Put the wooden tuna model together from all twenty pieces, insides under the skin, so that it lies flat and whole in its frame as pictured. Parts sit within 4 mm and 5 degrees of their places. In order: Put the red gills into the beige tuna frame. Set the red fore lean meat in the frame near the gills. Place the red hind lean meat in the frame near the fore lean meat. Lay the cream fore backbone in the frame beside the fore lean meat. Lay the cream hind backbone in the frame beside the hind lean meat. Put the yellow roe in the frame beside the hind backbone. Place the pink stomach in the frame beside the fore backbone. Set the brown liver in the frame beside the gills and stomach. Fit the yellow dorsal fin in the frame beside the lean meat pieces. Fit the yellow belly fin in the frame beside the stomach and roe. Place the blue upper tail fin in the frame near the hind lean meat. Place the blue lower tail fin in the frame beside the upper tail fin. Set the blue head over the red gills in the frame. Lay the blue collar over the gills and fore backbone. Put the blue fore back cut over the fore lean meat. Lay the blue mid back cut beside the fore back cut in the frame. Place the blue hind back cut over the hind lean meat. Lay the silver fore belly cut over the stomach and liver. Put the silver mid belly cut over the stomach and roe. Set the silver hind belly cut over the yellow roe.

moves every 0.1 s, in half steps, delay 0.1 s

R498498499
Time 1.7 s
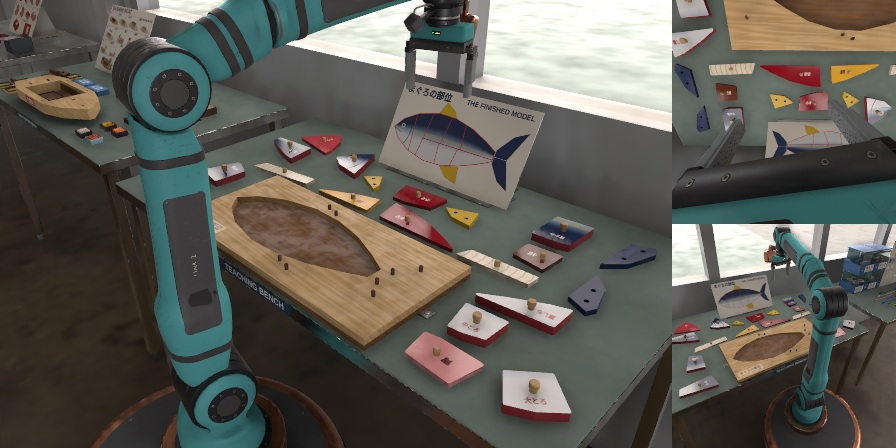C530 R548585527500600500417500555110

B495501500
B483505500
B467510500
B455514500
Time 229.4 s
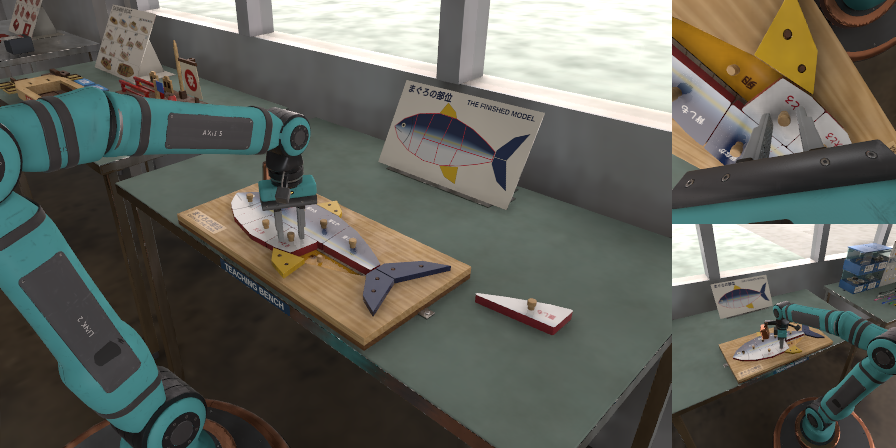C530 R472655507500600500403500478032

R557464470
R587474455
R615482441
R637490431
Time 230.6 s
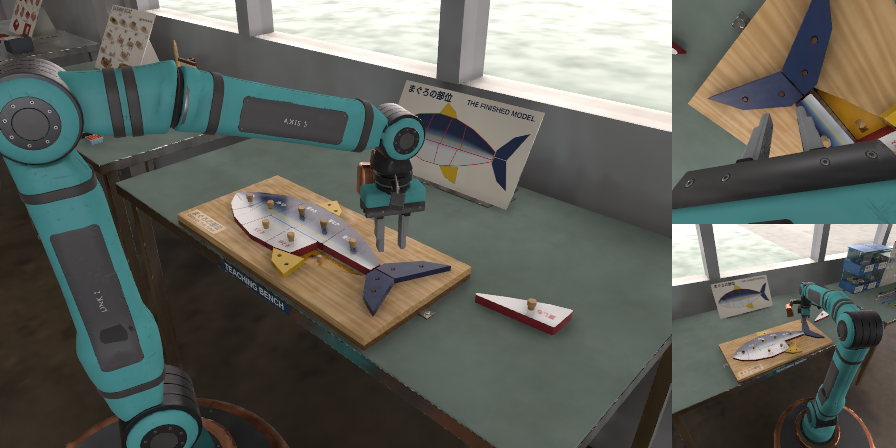C530 R525647481499600501403499478032

R658500418
R658500418
R657504420
R654508421
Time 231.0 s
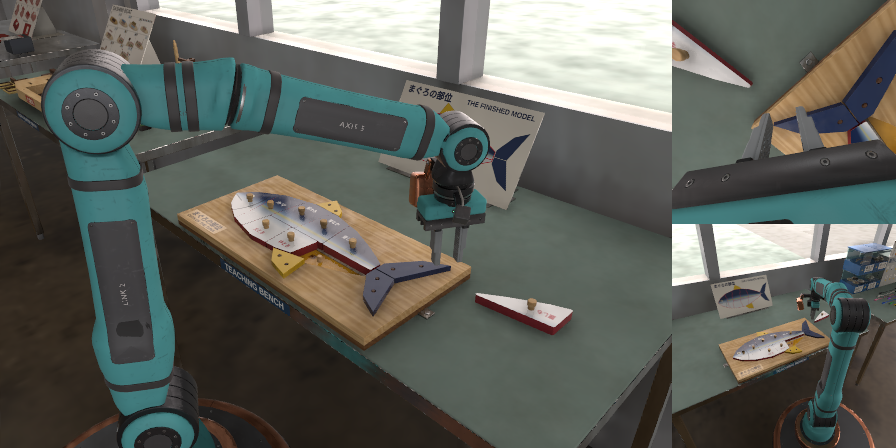C530 R550647468499600500403499478032

R645516428
R629522434
R599524447
R571520463
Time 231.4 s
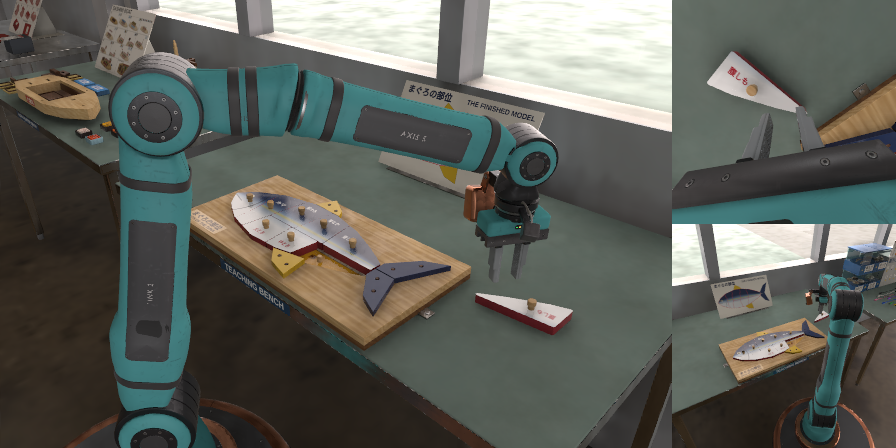C530 R573650457499600500403499478032

R539512480
hold
hold
hold
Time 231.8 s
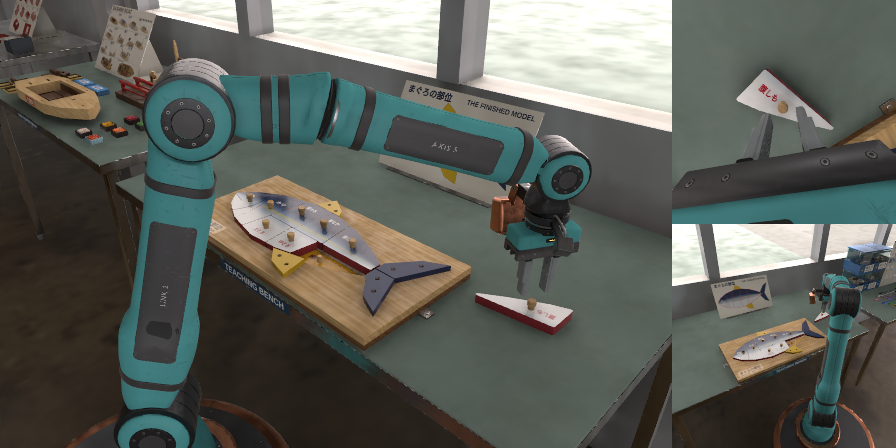C530 R582652452500600500403500478032

hold
R498512499
R496526498
R496540498
R498544499
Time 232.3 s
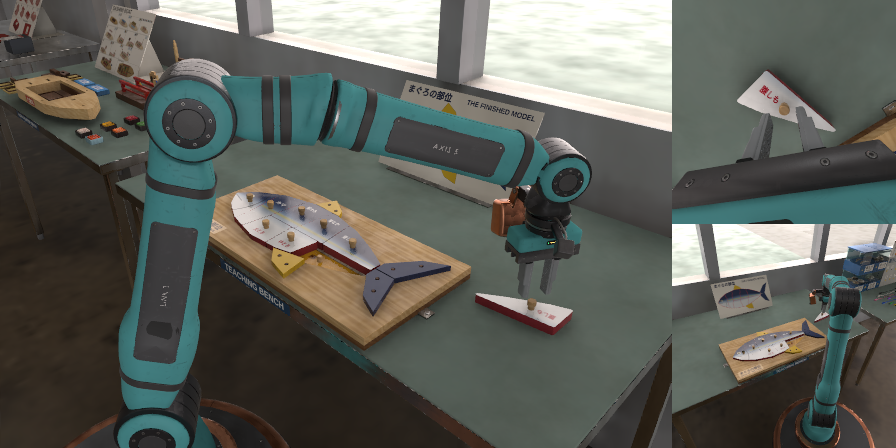C530 R582654452500600500403500478032

R498536499
R497526501
hold
R498504499
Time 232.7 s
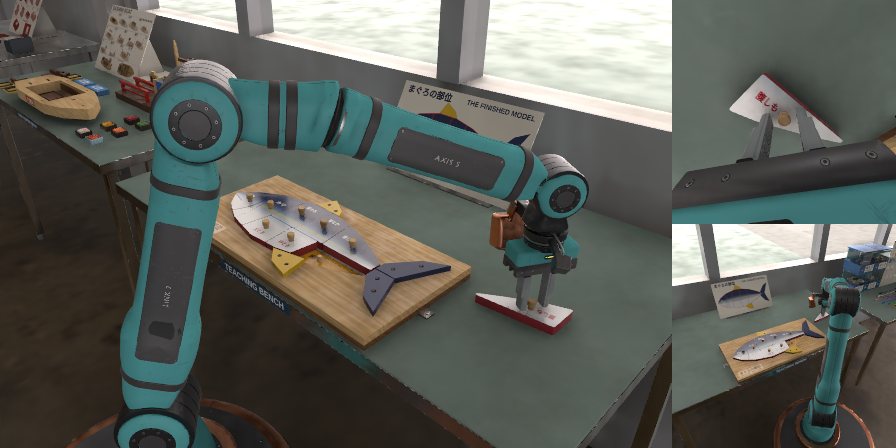C530 R582661452500600500403500478032

hold
R496498498500500500468
hold
hold
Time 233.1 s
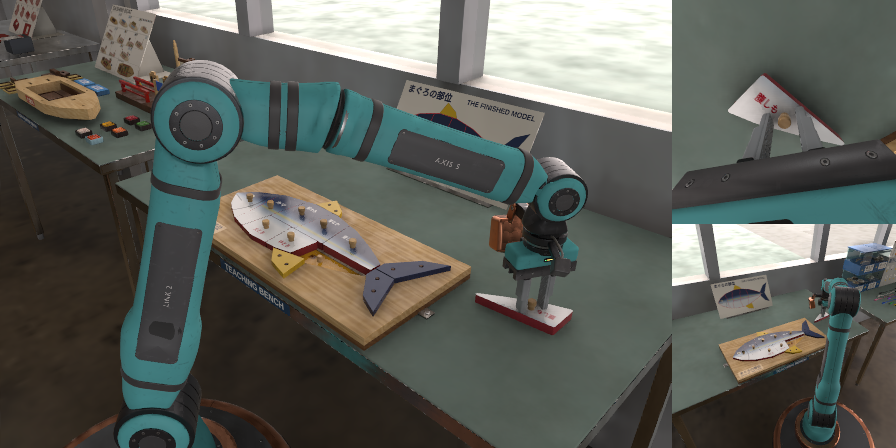C530 R582662452500600500403500478020

hold
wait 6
R498484499
R498472499
R498452499
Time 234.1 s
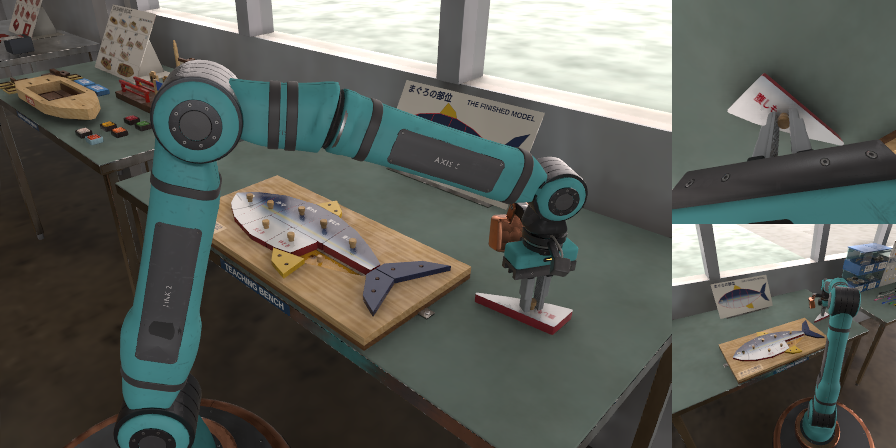C530 R582661452500600500403500478015

R496436500500502500500
R489424504500510500500
R476422509500522500500
R455432518500544500500
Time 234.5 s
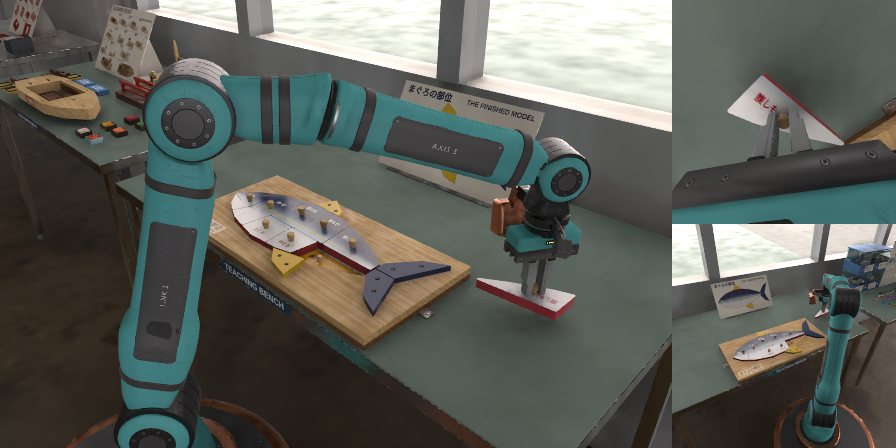C530 R581652452500600500402500480015

R433448528500566500500
R410466537500588500500
R394480543500602500500
R386488547501612498500
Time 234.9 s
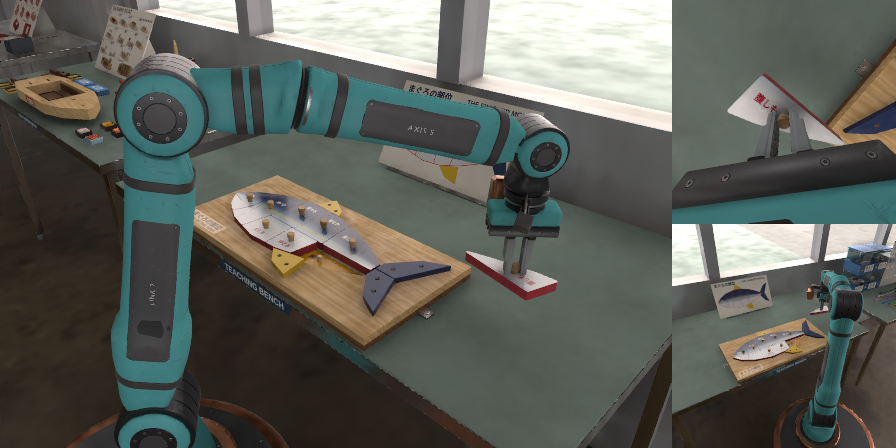C530 R571644457500600500401500516015

R381494549501616498500
R381496549501620498500
R381496549502620501500
R381496549502620501500
